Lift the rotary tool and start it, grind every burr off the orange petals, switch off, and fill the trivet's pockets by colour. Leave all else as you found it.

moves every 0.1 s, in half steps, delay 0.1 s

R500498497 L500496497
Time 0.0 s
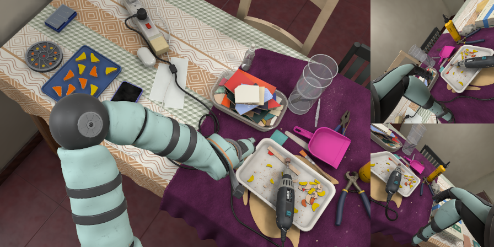C564 R601741274500600500573500569081t513490603i518589604m503590605e628650220 L553732333500600500427500432081t513510603i518411604m503410605e474646316

L497494500
L490488513504498499500
L480478532507494496500
L466472550510490494500
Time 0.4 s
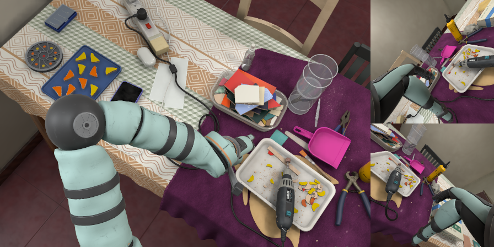C564 R601741274500600500573500569081t513490603i518589604m503590605e628650220 L552730336501600502428502431081t513510603i518411604m503410605e472647315

L457472557510488494500
L456482556509490495500e425576511
L464500547503496497500e435602519
L484522527496504498500e455620528
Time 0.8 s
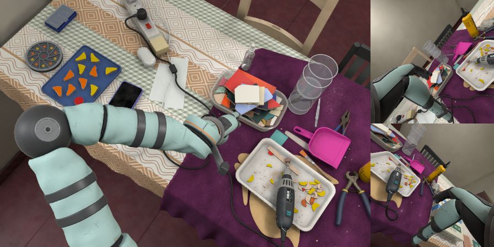C564 R601741274500600500573500569081t513490603i518589604m503590605e628650220 L543727349505600508433509426081t513510603i518411604m503410605e457659317

L514538504494516500500
L547544476491528502500
L573544456491536505500
L587534442497544505500
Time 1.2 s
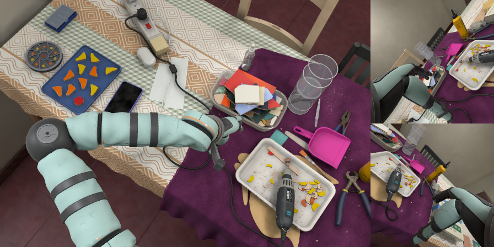C564 R601741274500600500573500569081t513490603i518589604m503590605e628650220 L549736348505600501423504437081t513510603i518411604m503410605e453686324

L589524435500546506500
L576512438501540504500
L555504448503530503500
L531500468501518502500
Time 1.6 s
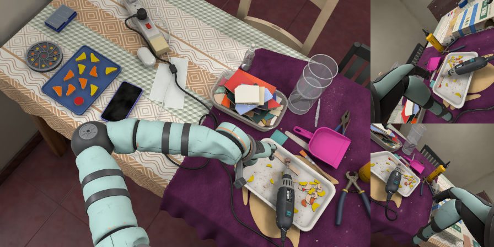C564 R601741274500600500573500568081t513490603i518589604m503590605e628650220 L567741335500600499407500464081t513510603i518411604m503410605e469704332

R497496497 L510498487
hold
L499496498
hold
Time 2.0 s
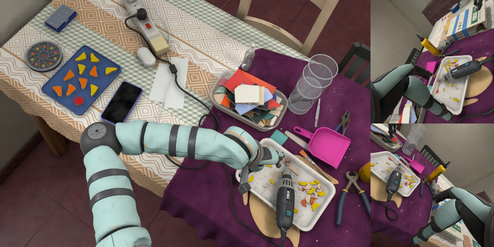C564 R601741274500600500573500568081t513490603i518589604m503590605e628650220 L569741333500600500405500469081t513510603i518411604m503410605e474707333

hold
hold
L499494496
hold
L499494496
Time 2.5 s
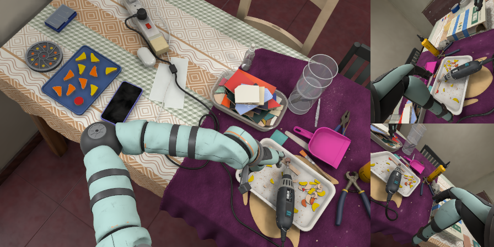C564 R601741274500600500573500568081t513490603i518589604m503590605e628650220 L569741332500600500405500469081t513510603i518411604m503410605e474706333

hold
hold
hold
R502498499501504502500
R504498502505518509500
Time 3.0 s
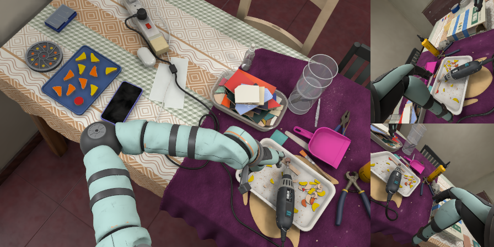C564 R601741274500600500573500569081t513490603i518589604m503590605e628650220 L569741332500600500405500469081t513510603i518411604m503410605e474706333

R510500505507536518500e507510499
R516502510512556527500e507510499
R521502516516574534500e512514498
R527500519516594541500e512516498
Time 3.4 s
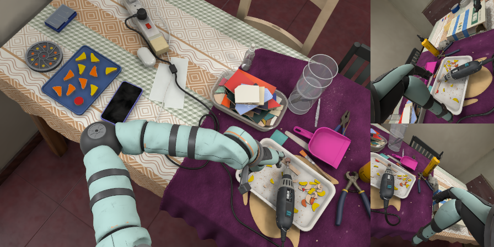C564 R603741276488599507588507547081t513490603i518589604m503590605e629652220 L569741332500600500405500469081t513510603i518411604m503410605e474706333

R532502520520612546500e516522497
R537502519520626548500e517524496
R541500518519640550500e519526494
R541500515516652550500e520530493
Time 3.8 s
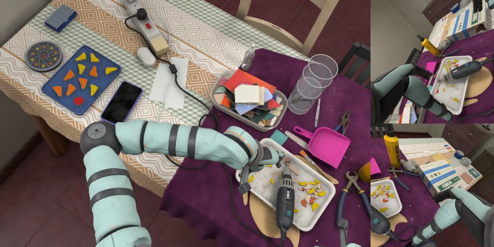C564 R609742282474589538588538473081t513490603i518589604m503590605e633656219 L569741332500600500405500469081t513510603i518411604m503410605e474706333

R540500510510658549500e520532493
R538500507503660550500e518532493
R532496504497658549500e519532492
R525494502490654550500e521534488
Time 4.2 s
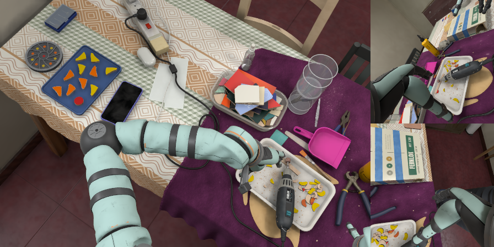C564 R619742286506580560494560421081t513490603i518589604m503590605e637662217 L569741332500600500405500469081t513510603i518411604m503410605e474706333

R518488503483646551500e518532490
R514484507479632549500e513528494
R511480509478616548500e512524492
R509476511478600545500
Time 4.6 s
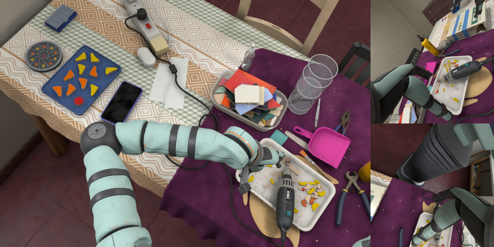C564 R625740287524594524405528485081t513490603i518589604m503590605e641669214 L569741332500600500405500469081t513510603i518411604m503410605e474706333

R509478511480580541500
R508480509483560533500
R505484506488542523500
R503490503495522512500
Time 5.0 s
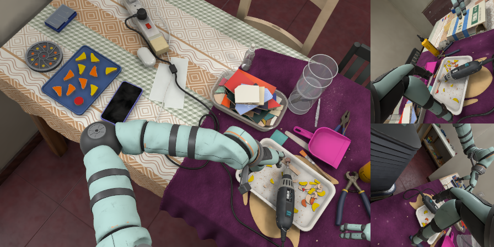C564 R626737289505600502406504534081t513490603i518589604m503590605e643672213 L569741332500600500405500469081t513510603i518411604m503410605e474706333

hold
R499496496500500500500
R499498496500500500500
hold
hold
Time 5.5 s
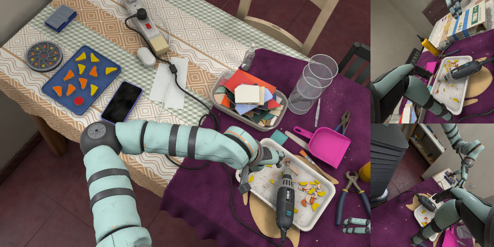C564 R626736290499600499410500543081t513490603i518589604m503590605e643673212 L569741332500600500405500469081t513510603i518411604m503410605e474706333

hold
R499494496
R499494493
hold
hold
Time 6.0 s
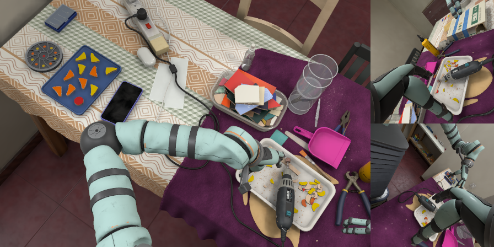C564 R626736289500600499410500543081t513490603i518589604m503590605e644673212 L569741332500600500405500469081t513510603i518411604m503410605e474706333

hold
R499504498 L500504497e503498503
R499518498e507528505 L500518497e504500507
R500536497498500501500e515550503 L502534499e505510512
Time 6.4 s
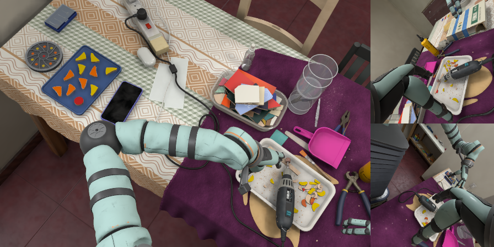C564 R626737289500600499410500543081t513490603i518589604m503590605e644673212 L569742332500600500405500469081t513510603i518411604m503410605e474706333

R502548499e520562502 L503546500e503520513
R502552499e521564500 L502550499e505526512
R500544497e520558499 L499544498e503526510
R498532494e520552499 L497532497e503520510
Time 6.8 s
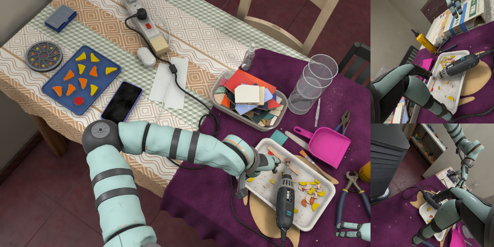C564 R626749289499600498410500543081t513490603i518589604m503590605e648686212 L570754332500600499405500469081t513510603i518411604m503410605e474710336

R498514494502500499500e519542497 L496516495e503512510
R496500495e512526498 L498500494e502504506
L499492496
hold
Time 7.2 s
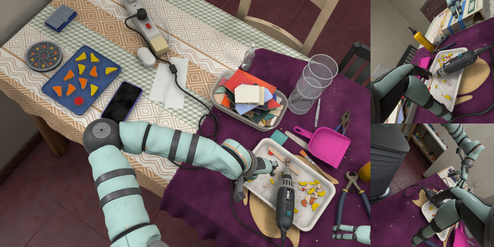C564 R626751289500600499410500543081t513490603i518589604m503590605e652694211 L569757332500600500405500469081t513510603i518411604m503410605e473712337

R499500496
hold
B500501502
B502506514
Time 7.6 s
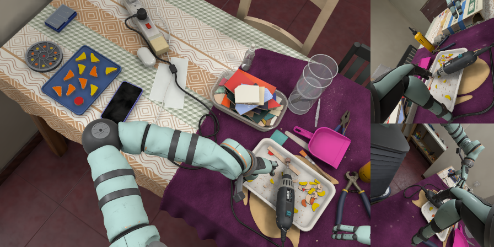C564 R626751289499600499410500543081t513490603i518589604m503590605e652694211 L569757332500600500405500469081t513510603i518411604m503410605e473711337

B504513531
B506519546
B507523555
B507524557
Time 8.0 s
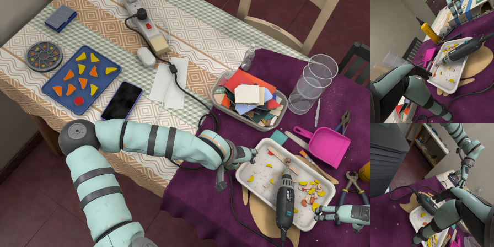C564 R611752308499600499405500531081t513490603i518589604m503590605e646694234 L549757344500600500410500457081t513510603i518411604m503410605e453711336

B506521549
B504514535
B502506516
hold
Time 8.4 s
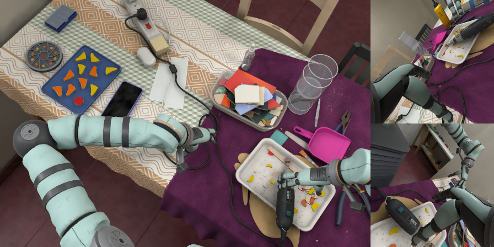C564 R596751324500600498402501521081t513490603i518589604m503590605e640694252 L530757352501600499415500447081t513510603i518411604m503410605e438711334

hold
hold
hold
hold
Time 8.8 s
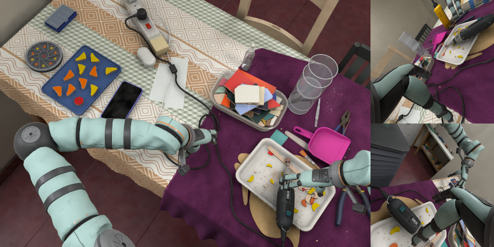C564 R597752323499600499402500521081t513490603i518589604m503590605e640694253 L532757351500600500415500447081t513510603i518411604m503410605e437712334

hold
hold
hold
R500516497t500505501i500495501m500495500
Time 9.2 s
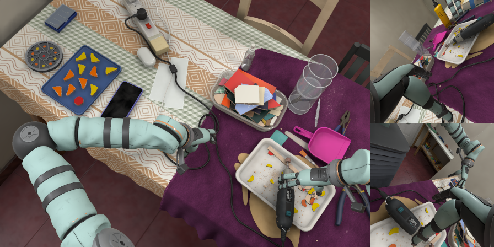C564 R597751323500600499402500521081t513490603i518589604m503590605e640694253 L531757352500600500415500447081t513510603i518411604m503410605e437711334

R496538498502502499500t500510501i500490501m500489500
R492562499503502500500t500511501i500488501m500488500
R492578499503502500500t500511500i500490500m500488500
R494568500504502499500t500510501m500498500
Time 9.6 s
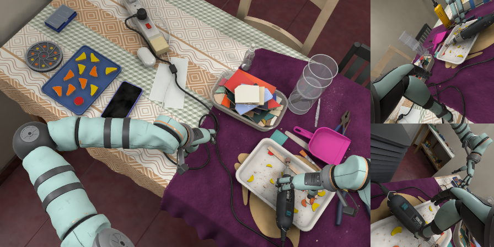C564 R596762323500600499402500522066t513500605i518578606m503578605e640698254 L531757352500600500415500447081t513510603i518411604m503410605e437711334

R496546498t500501500i500500499m500499500
R497522497t500504500i500498500m500498500
Rt501517498i500489500m500492499
Rt500499499i500498500m500498500
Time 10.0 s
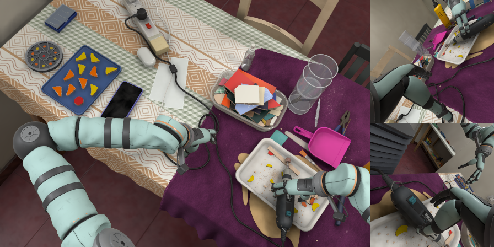C564 R595771324500600501403500523055t513507605i518573605m503575605e640705255 L531757352500600500415500447081t513510603i518411604m503410605e437711334

Rt500496500
Ri500505500m500502500
hold
R500502497
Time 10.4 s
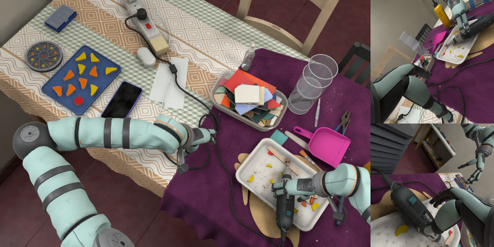C564 R595771324500600501403500523054t513507605i518572605m503573605e640705255 L531757352500600500415500447081t513510603i518411604m503410605e437711334

R500514497
R502526499
R502534499
R500534497
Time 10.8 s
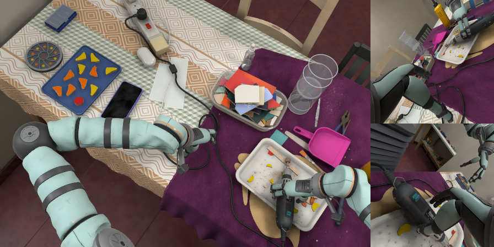C564 R595777324500600501403500523054t513506605i518573605m503573605e639708256 L531757352500600500415500447081t513510603i518411604m503410605e437711334

R500528497
R500520497
R500512497
R500506497
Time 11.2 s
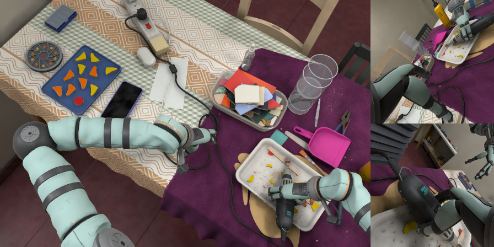C564 R595782324500600501403500523055t513506605i518573605m503573605e639711256 L531757352500600500415500447081t513510603i518411604m503410605e437711334

hold
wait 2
R500498497t500504500i500495500m500495500
R500500497
R500502497t500504500i500495500m500495500
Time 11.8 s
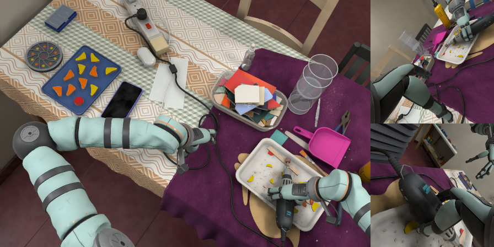C564 R595783324500600501403500523053t513507605i518572605m503572605e639712256 L531757352500600500415500447081t513510603i518411604m503410605e437711334

R500504497t500504500i500495500m500495500
R500504497t500504500
R499504498t500504500
Rt500507499i500495499m500498500
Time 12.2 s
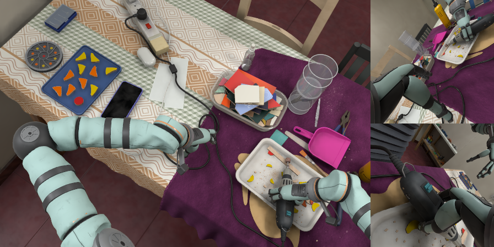C564 R595784324500600501403500523042t513511605i518565605m504565605e638713257 L531757352500600500415500447081t513510603i518411604m503410605e437711334

Rt501516497i500490498m500496499
R500502497500500503500t501523495i500487497m500493498
Rt499498501i500504501m500501501
Rt499494501i500507501
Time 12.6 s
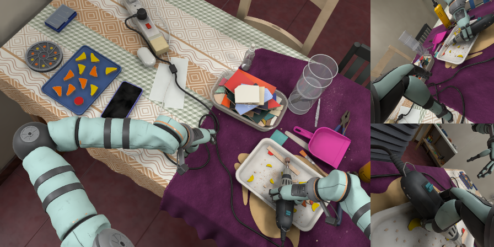C564 R595784324500600501403500523028t513520603i518559604m504561604e638713257 L531757352500600500415500447081t513510603i518411604m503410605e437712334

Rt499493501i500507501m500504501
Rt500499501i500495500m500495500
Rt500508501i500489500m500489500
Rt500512500
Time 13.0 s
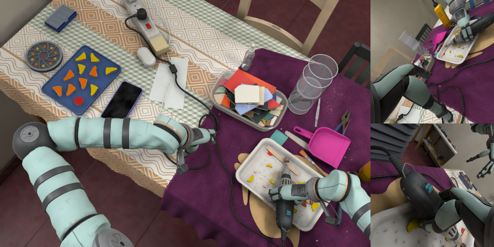C564 R595784324500600501403500523036t512516604i518565605m504563605e638713257 L531757352500600500415500447081t513510603i518411604m503410605e437712334

Ri500492500m500492500
Rt499511499i499487498m500489497
Rt498511499i499486498
hold
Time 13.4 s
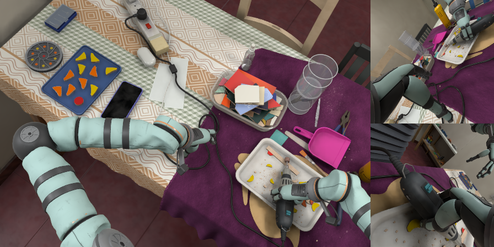C564 R595784324500600501403500523028t512516605i518559606m503556607e638713257 L531757352500600500415500447081t513510603i518411604m503410605e437712334

Rm500492497
Rt498513498
hold
hold
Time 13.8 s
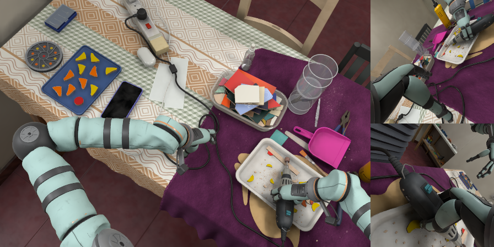C564 R595784324500600501403500523028t512516605i518558607m503555607e638713257 L531757352500600500415500447081t513510603i518411604m503410605e437712334

R502500499
R502492499
R502476499
R500456497t502513498
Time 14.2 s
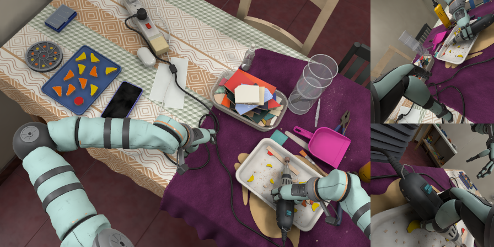C564 R595784324500600500403500523029t510515605i518558607m503555607e638713257 L531757352500600500415500447081t513510603i518411604m503410605e437712334

R499438496t503513498
R499426496t505513499
R499424496
R500428497t502514499m500494498
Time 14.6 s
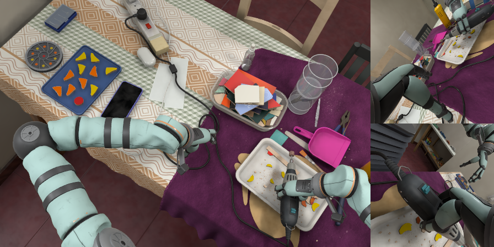C564 R595771324500600501403499523029t512514605i518557607m503554606e640704254 L531757352500600500415500447081t513510603i518411604m503410605e437711334

R500444497t499515498
R500462497
R500480497
R500490497
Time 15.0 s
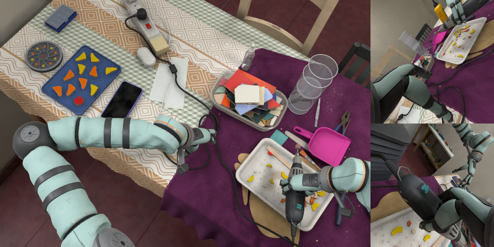C564 R595761324500600501403499523029t511515605i518557607m502554606e640699254 L531757352500600500415500447081t513510603i518411604m503410605e437711334

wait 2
Lm500501500
Li498500500m500513500
Li497500500m500540488
Li496500500m501546471
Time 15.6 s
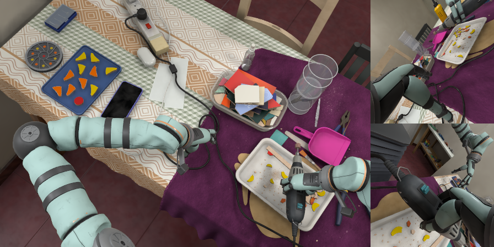C564 R595761324499600501403499523029t511515605i518557607m502554606e640699254 L531757352500600500415500447081t513510603i517411604m503419605e437711334

Li497500500m502535461
Lm502515469
hold
hold
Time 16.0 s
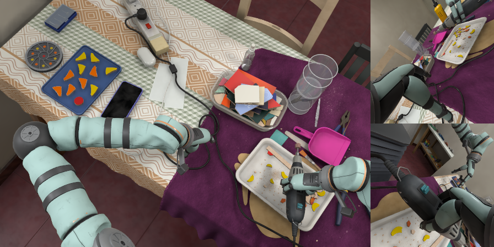C564 R595761324499600501403499523029t511515605i518557607m502554606e640699254 L531757352500600500415500447061t513510603i513411604m505462568e437711334

hold
R502490499501502502500 L511496491502504496500t500495501i500505501
R504486499504508507500 L524496482502510490500t500490501i500510501
R510480502506514513500 L545496470504520483500t500489503i500511503m500500499
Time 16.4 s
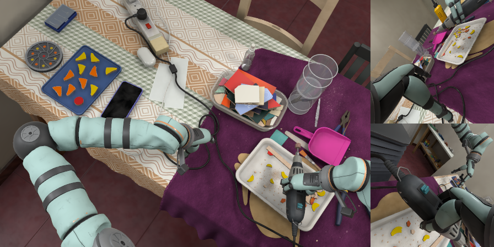C564 R595761324499600501403499523029t511515605i518557607m502554606e640699253 L532757351501600500414501448059t513509604i513413605m505463563e437712334

R511474504508518519500 L564496458506528479500t500498500i500499499m499500500
R512472505509522523500 L571494453508532475500t500498500i500500499
R514474507511522525500 L571486453508534472500t500487501i500512501m500500499
R514472507511522525500 L564472458507534471500t501471499i501528499m501500497
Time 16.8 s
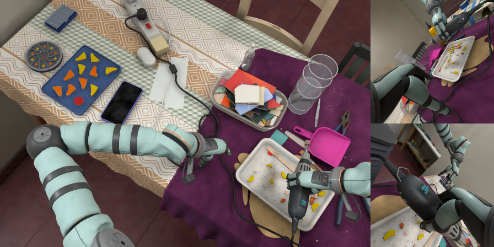C564 R597757326486599508408484536029t511515605i518557607m502554606e645702248 L545756344516599502407516466048t513502605i513421607m505463562e442721337

R512470505511524525500 L557458462507534471500t502462495i502536494
R512472505511524525500 L552448466508532472500i502527493m500500497
R512472505511524525500 L551444467506534474500t499513499i499484499m500500503
R514472507511524525500 L549444469505534472500t499528502i498469502
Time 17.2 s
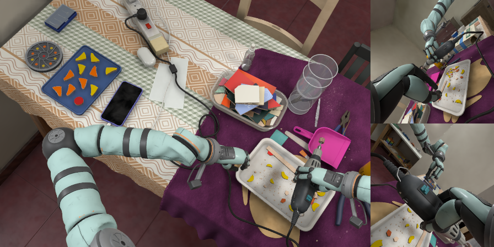C564 R600751328469593521422462550029t510514605i518557607m502554606e649709238 L561747335539592500408539495000t514466603i515457603m505463559e451728339

R512472505509522523500 L548444470507534471500t499531501i499468501m500500503
R512474505511522522500 L549442469507534471500i499483500
R510476505511522522500 L549442469507534471500
R508480504509516516500 L545446470506532474500i500498500
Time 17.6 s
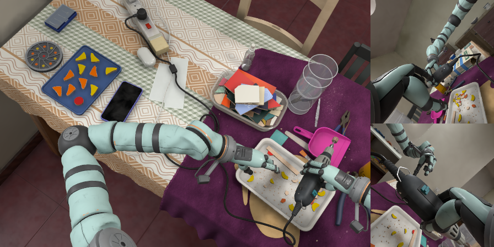C564 R602747330459585533438447558029t510514605i518557607m502554606e651713234 L571736329555583493418555517041t513496605i513424606m505463562e458730341

R504486499505510509500 L542450472506530476500
R502490499501504504500 L532462478504522480500
R499494498 L520476486504514486500
R496494498500500500500 L508486491
